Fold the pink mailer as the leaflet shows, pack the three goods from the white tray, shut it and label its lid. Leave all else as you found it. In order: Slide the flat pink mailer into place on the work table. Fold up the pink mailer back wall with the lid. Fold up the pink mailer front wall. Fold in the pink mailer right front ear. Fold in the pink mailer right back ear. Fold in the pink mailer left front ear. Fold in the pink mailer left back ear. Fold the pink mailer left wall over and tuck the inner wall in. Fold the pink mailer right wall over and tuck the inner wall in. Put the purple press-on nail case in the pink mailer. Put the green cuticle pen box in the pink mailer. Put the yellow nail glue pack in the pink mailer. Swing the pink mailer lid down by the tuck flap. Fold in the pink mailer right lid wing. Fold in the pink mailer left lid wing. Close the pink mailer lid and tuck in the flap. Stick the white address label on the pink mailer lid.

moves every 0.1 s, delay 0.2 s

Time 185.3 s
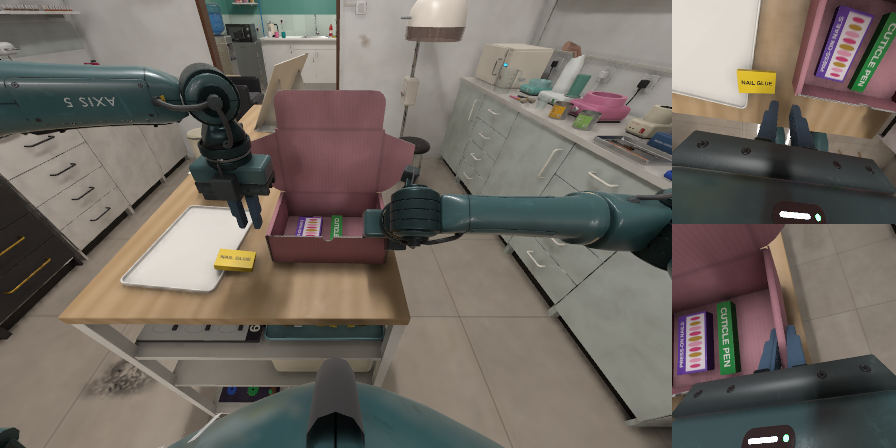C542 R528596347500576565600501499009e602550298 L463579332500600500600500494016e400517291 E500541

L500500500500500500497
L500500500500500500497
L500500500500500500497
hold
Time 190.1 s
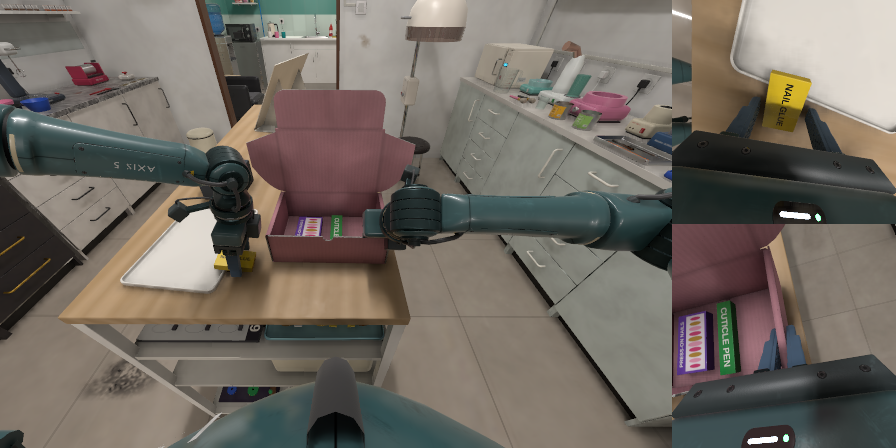C542 R528596347500576565600501499009e602550298 L451606332485599498494501600063e403520294 E500541

L500500500500500500497
hold
L500500500500500500497
hold
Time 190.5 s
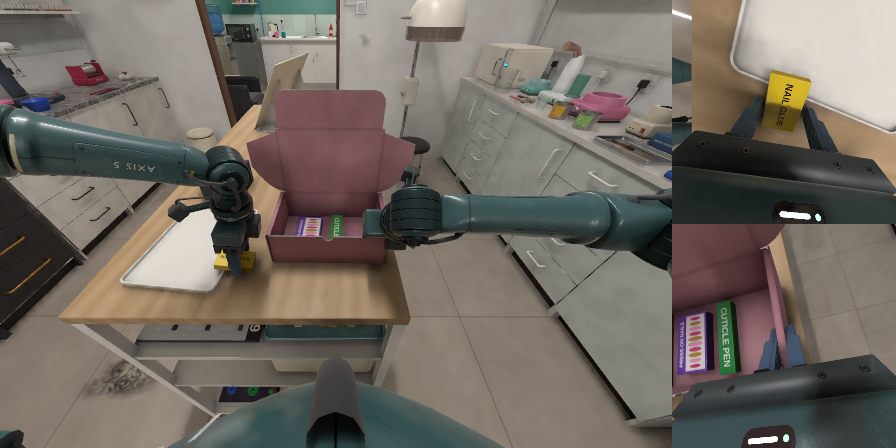C542 R528596347500576565600501499009e602550298 L451606332485599499494501600057e403520294 E500541

L500500500500500500497
hold
L500500500500500500497
hold
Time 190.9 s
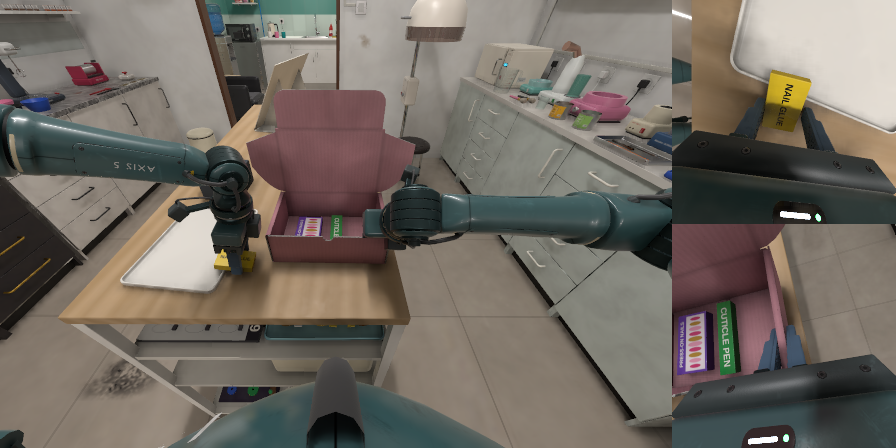C542 R528596347500576565600501499009e602550298 L451606332485599499494501600051e403520294 E500541

L500500500500500500497
hold
L500500500500500500497
hold
